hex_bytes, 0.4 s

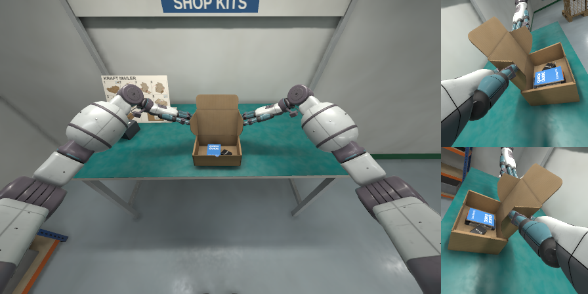R 200 525 591, -11 99 -7, -89 -7 45, 35, tips 79 125 92, 29 172 124, 6 190 126. L -240 521 587, 10 99 -5, -89 7 -46, 32, tips 73 -128 92, 31 -171 125, 6 -189 126. Base. Head 0 48. Camera 1457, 0 74 67, 100 0 0

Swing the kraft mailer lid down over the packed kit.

9198648617896E77E2B887C38187F580E8058068008008009267A785988E6FD824B448137FD8027F47F18038008008007FB800800800800
